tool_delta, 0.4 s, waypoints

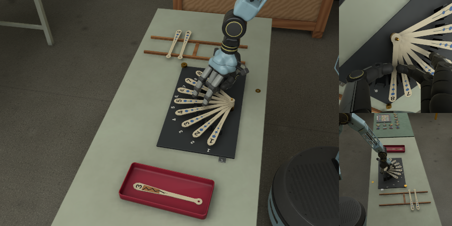R 160 958 1061, -13 99 -10, -81 -16 -56, 5, tips 0 -17 158, 30 95 176, 0 11 161, -30 95 176. Camera 1008, -2 71 70, 100 4 0

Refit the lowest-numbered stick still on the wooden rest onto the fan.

R500499501500500500496t500501500i500500500m500499500r500501500
